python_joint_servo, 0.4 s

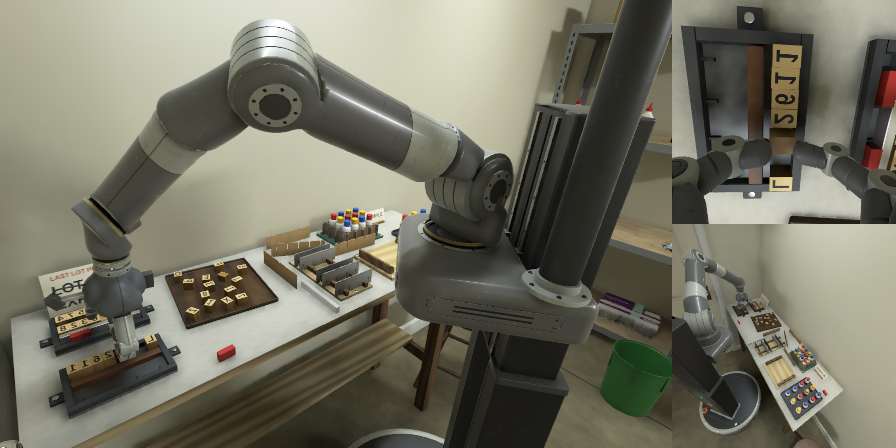R joints -41 62 -38 86 35 51 10, 681 170 40, 9 1 -100, 77 -64 6, 18, tips 0 -23 158, 30 116 163, 0 18 160, -30 117 163. Torso joints 861. Base. Camera 186 667 571, 15 -91 -39, -98 -18 6
arm.servo_j([-0.719, 1.076, -0.670, 1.502, 0.620, 0.897, 0.178])
arm.gripper.move(0.018)
arm.move_thumb(0.000, -0.023, 0.158)
arm.move_index(0.030, 0.116, 0.163)
arm.move_middle(0.000, 0.018, 0.160)
arm.move_ring(-0.030, 0.117, 0.163)
torso.move(0.861)
base.move(0.000, 0.000, 0.000)

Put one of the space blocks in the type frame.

arm.servo_j([-0.693, 1.076, -0.636, 1.514, 0.672, 0.845, 0.149])
arm.gripper.move(0.015)
arm.move_thumb(0.000, -0.022, 0.157)
arm.move_middle(0.000, 0.017, 0.159)
